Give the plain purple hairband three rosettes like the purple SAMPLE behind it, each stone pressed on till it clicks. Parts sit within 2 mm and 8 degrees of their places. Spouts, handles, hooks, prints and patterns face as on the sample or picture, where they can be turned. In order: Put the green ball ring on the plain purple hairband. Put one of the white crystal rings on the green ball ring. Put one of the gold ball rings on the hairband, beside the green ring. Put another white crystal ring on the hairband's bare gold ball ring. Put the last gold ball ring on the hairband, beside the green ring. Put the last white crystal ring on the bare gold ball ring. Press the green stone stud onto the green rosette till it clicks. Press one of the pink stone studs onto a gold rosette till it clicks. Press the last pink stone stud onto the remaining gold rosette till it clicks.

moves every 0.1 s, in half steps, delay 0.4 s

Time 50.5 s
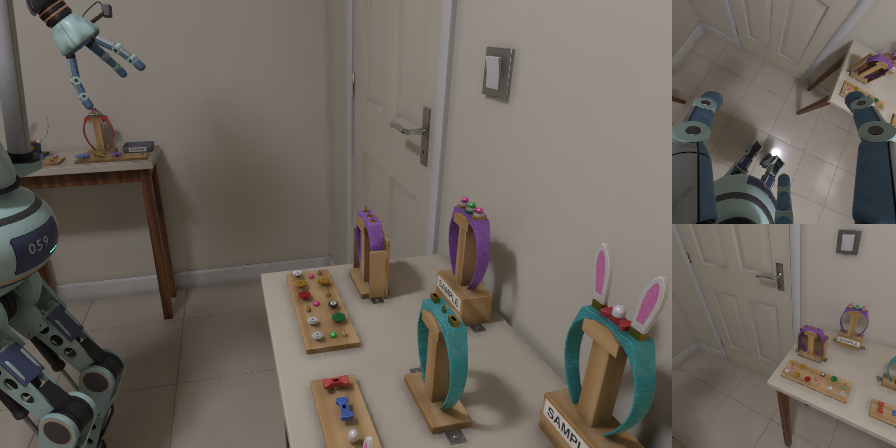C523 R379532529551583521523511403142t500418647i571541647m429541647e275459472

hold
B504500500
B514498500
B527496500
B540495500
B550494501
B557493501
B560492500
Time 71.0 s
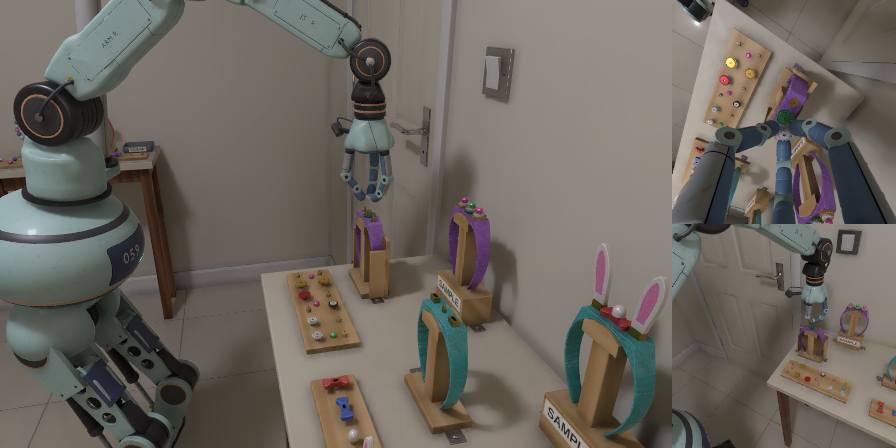C523 R518581478500600500597500523015t500485646i513508646m486508646e440480483

hold
hold
hold
R500502500
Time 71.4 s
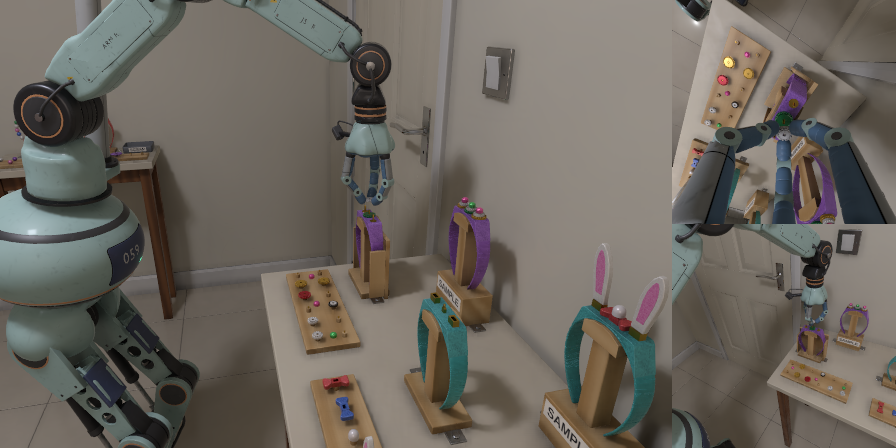C523 R518582478500600500597500523015t500485646i513508646m486508646e441481483

R498506501
R498510501
R500510500
R500510500
R500510500
R500512500
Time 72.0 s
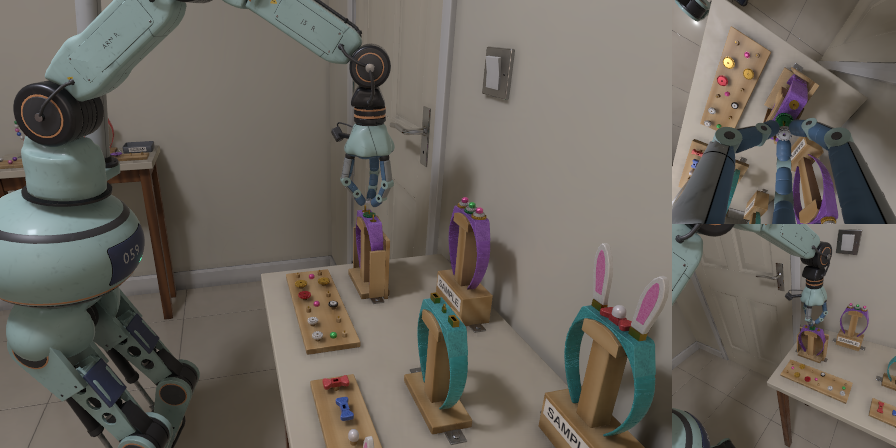C523 R518583478500600500597500523015t500485646i513508646m486508646e441481483

R500510500
R500510500
R500508500
R500506500
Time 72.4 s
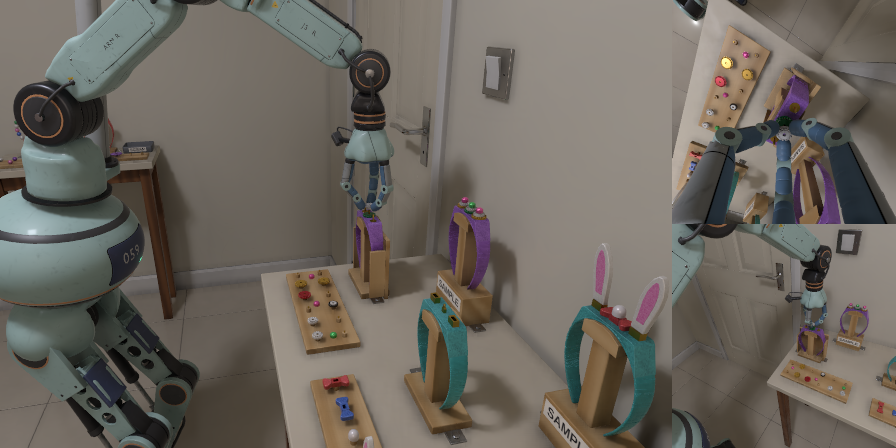C523 R518586478500600500597500523015t500485646i513508646m486508646e441482483

R500506500
R500508500
R500508500
R500500500
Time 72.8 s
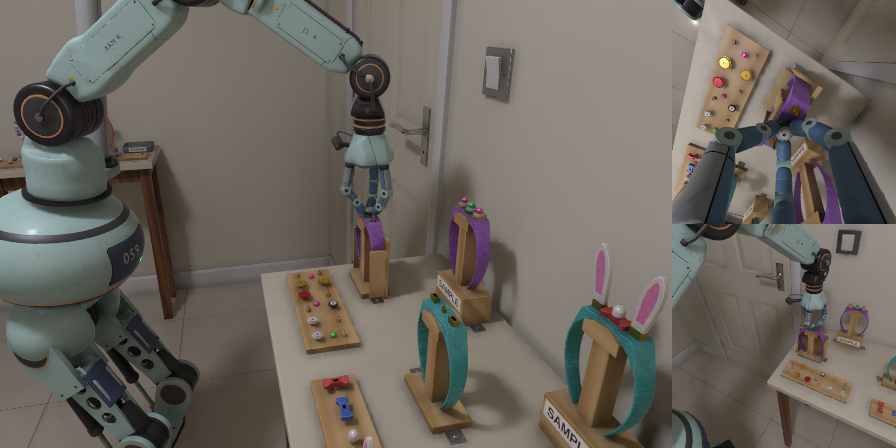C523 R518588478500600500597500523015t500485646i513508646m486508646e442483483

hold
hold
hold
hold
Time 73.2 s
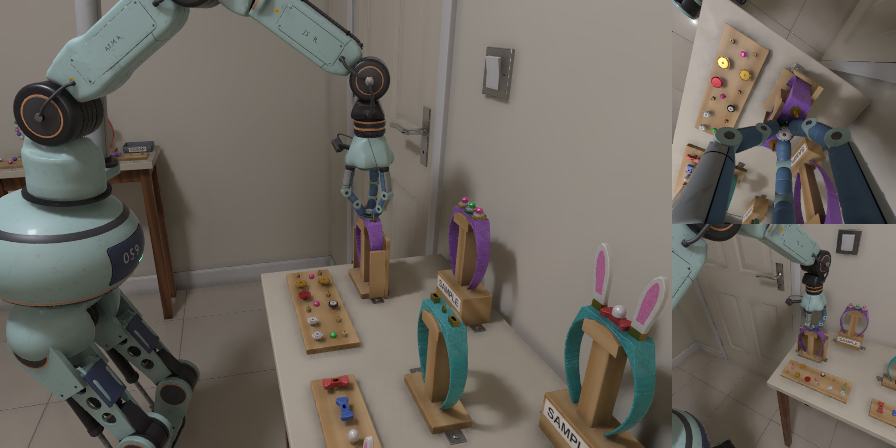C523 R518589478500600500597500523015t500485646i513508646m486508646e442483483

hold
Ri494495497
Rt500502499i497498499m503499499
Rt500499500i500501500m499500500
Rt500498500i502502500m498501500
Rt500496500i504502500m496502500
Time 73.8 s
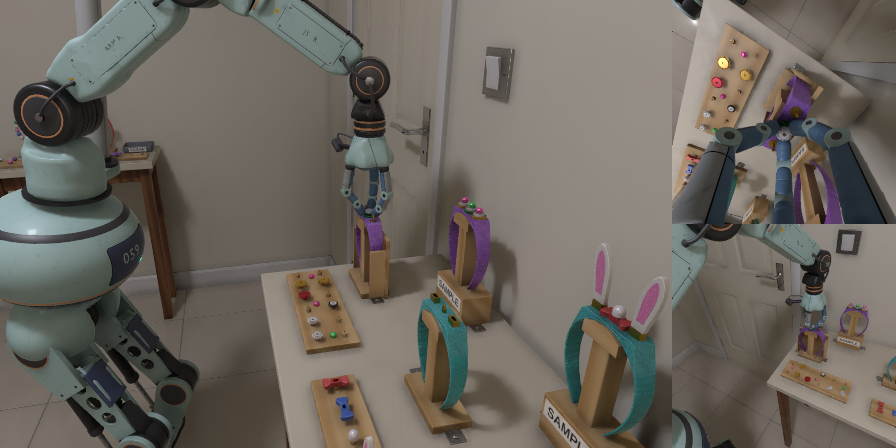C523 R518588478500600500597500523015t500485646i513508646m486508646e442483483

Rt500491500i507504500m493504500
Rm494504500
Rt500495500
hold
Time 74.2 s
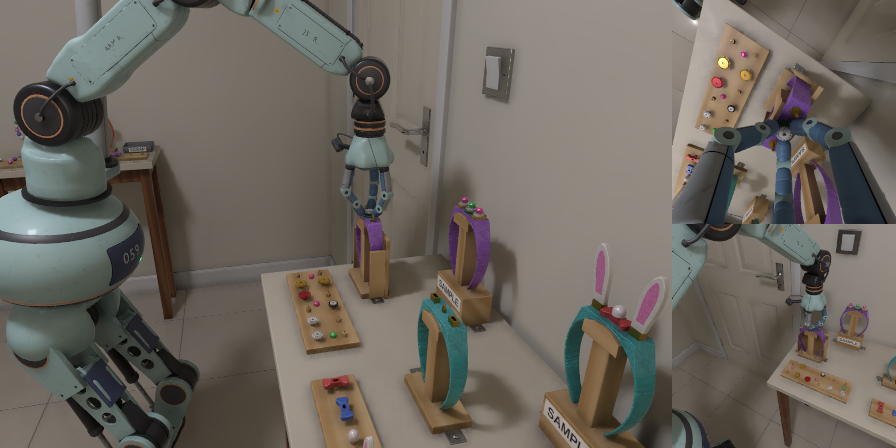C523 R518588478500600500597500523018t500484646i514509647m485508646e442483483

R497494499
R497484499
R485476496500498500500
R466474492500494500500
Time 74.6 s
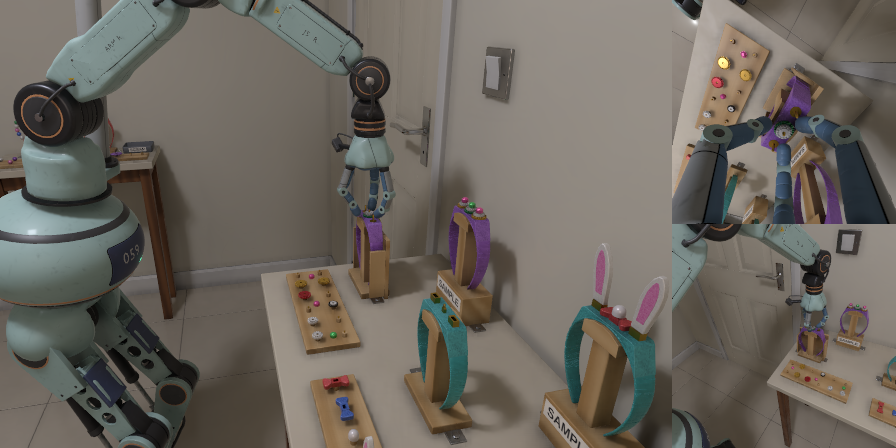C523 R518589478500600500597500523033t500475646i521512647m479512646e442483483

R446496488500486500500
R432530485500474500500
R434558484500468500500
R445570486498466501500
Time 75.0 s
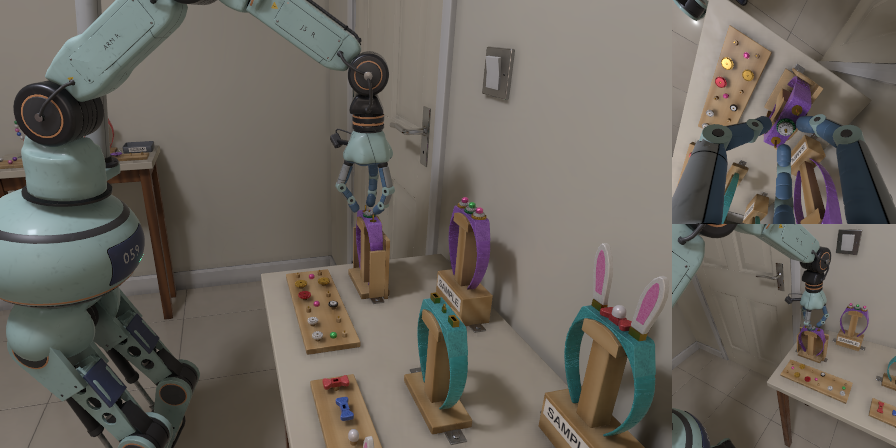C523 R516586478500600500597500524034t500475646i521512647m478513646e441481483

R455582489498466501500
R467586493500466500500
R477586494500468500500
R485580496498472501500
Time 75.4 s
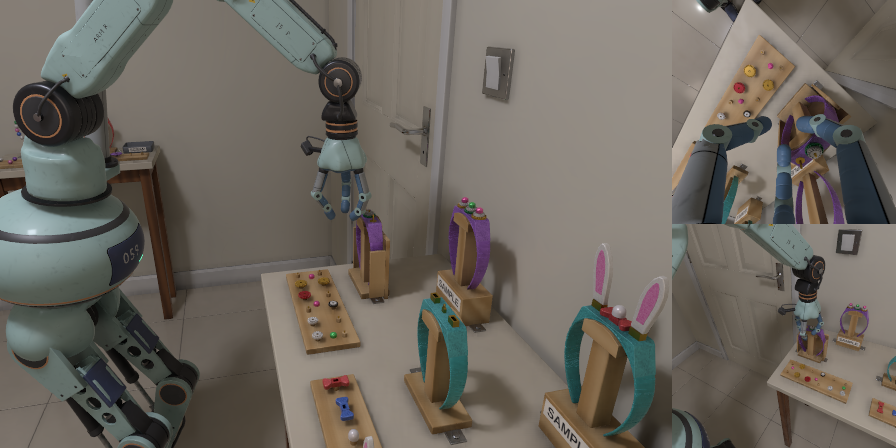C523 R503590475501600500592500540034t500475646i521512647m478513646e435475482

R494558499500480500500
R498540501
R500520500
hold
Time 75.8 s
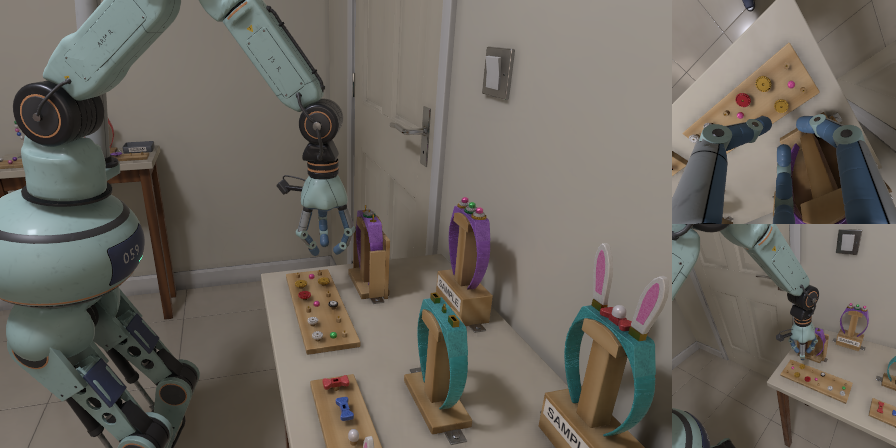C523 R495609473500600500579500562034t500475646i521512647m478513646e440480480

hold
hold
hold
R499506498
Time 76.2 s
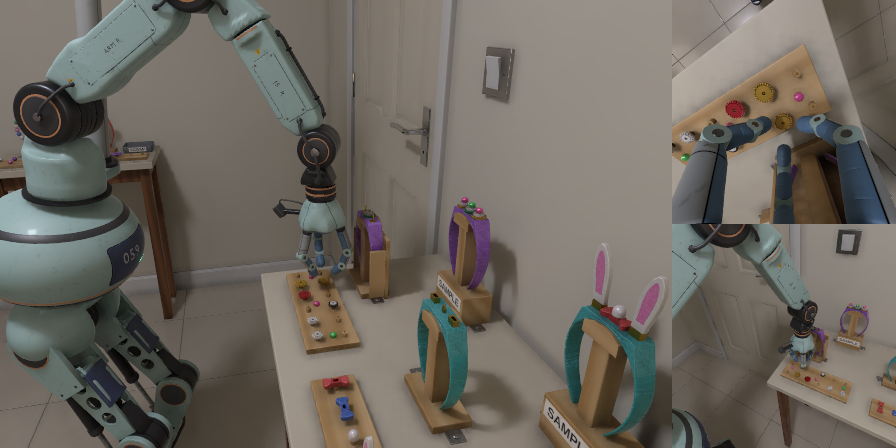C523 R495618473500600500573500569034t500475646i521512647m478513646e444485479

R499512498
R500522500
R500528500
R500524500
R500516500
hold
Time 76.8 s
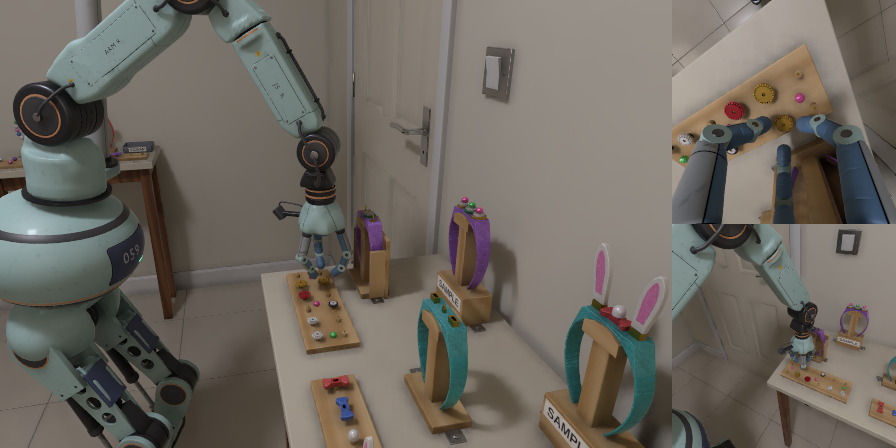C523 R494620473500600500573500569034t500475646i521512647m478513646e444486479

hold
hold
Rt500505500i496497500m504498500
R499500498
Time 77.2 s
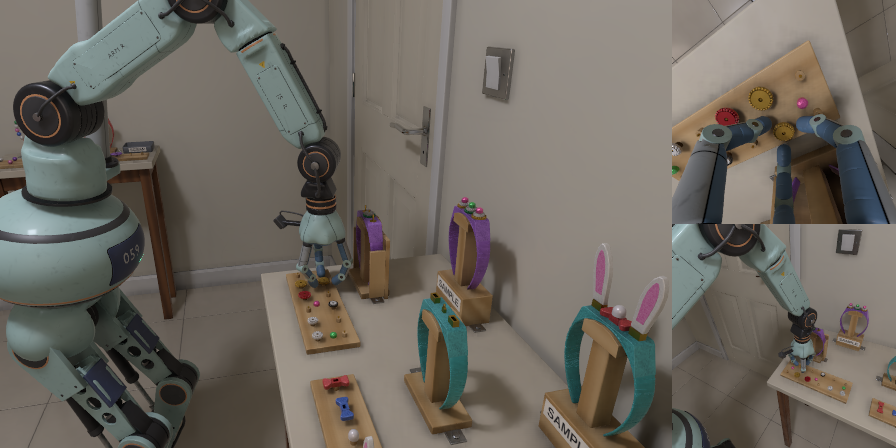C523 R495625473500600500573500569034t500475646i521512647m478513646e447490479

Ri496497500
Rt500504500i496498500m504498500
Rt500501500i499500500m501499500
Rt500503499i495498498m504498499
Rt500504498i493496496m506496497
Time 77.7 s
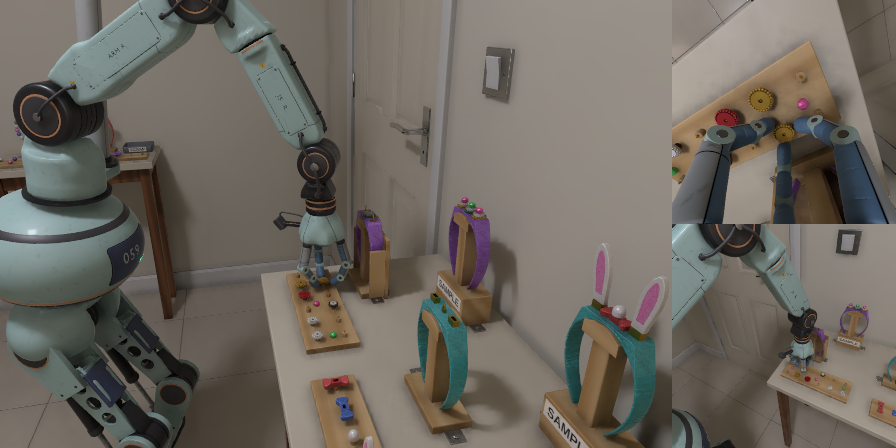C523 R494625472500600500573500569027t500479646i519510647m481511646e447490478

hold
Rt500505498i493496497m507496497
Ri494497498
R500494500
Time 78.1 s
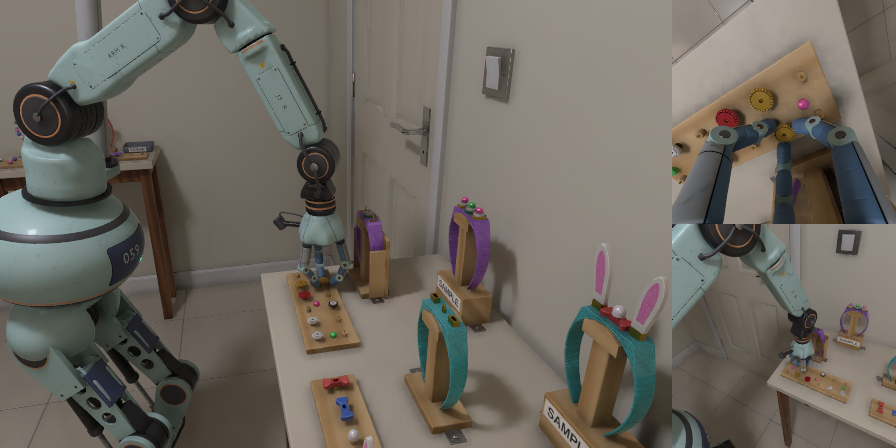C523 R494625472500600500573500569023t500481646i517510647m482510647e447490478

R500484500
R501464502t500505498i494496497
R503442501
R507422503
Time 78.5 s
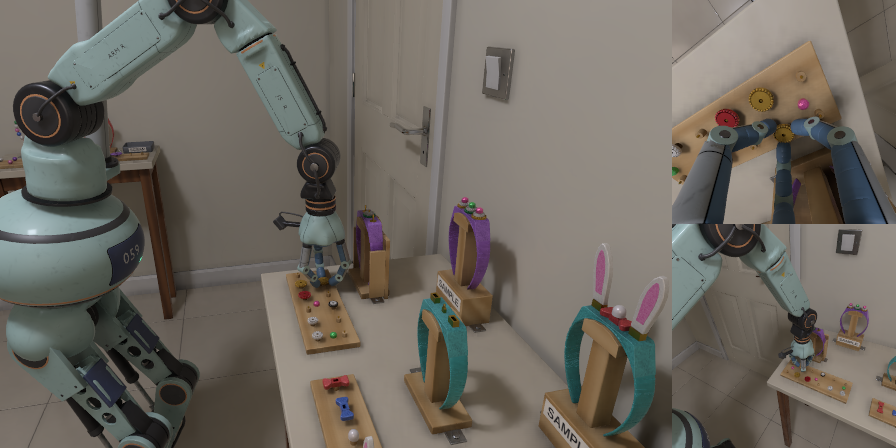C523 R494625472500600500573500569022t500481646i516509646m483510646e447490478

R512406507
R520400513
R531402518
R542410523
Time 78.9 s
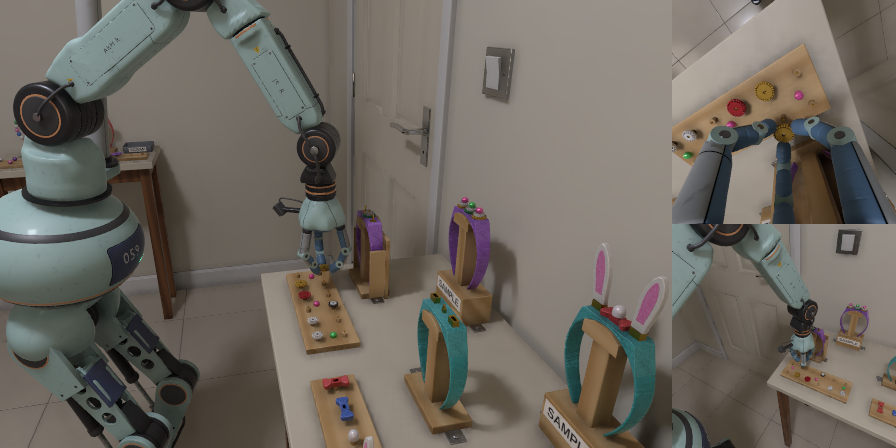C523 R495615473500600500573500569022t500481646i516509646m483510646e443485479

R553418530
R558434533
R559450535
R550472529
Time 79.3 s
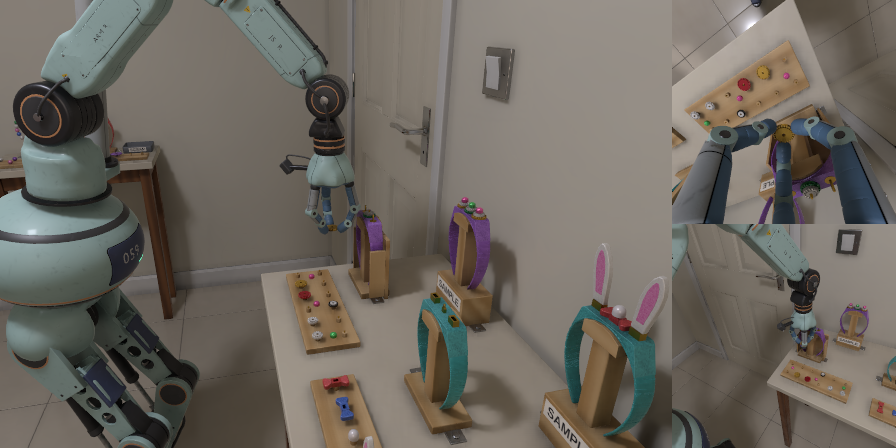C523 R500593476500600500573500569022t500481646i516509646m483510646e435475481

R538488521
R521498510
R508506504
R501508502i495496498m507497497
